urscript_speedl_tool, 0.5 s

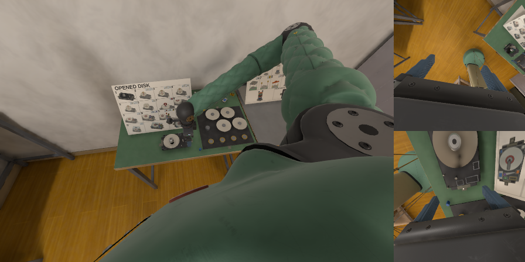R -46 687 396, -1 100 0, -16 0 99, 103. L -677 127 86, 0 100 0, 85 0 52, 110. Base. Head -32 58. Camera 770, 0 85 53, 100 0 0

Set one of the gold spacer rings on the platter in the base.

speedl(in_tool([-0.203, -0.030, 0.014, 0.00, -0.01, 0.02]), a=5) # right
rq_move(17) # right
speedl(in_tool([0.001, -0.001, 0.000, 0.00, 0.00, 0.00]), a=5) # left
rq_move(0) # left
set_base([0.000, 0.000, 0.000])
set_head([0.00, 0.00])
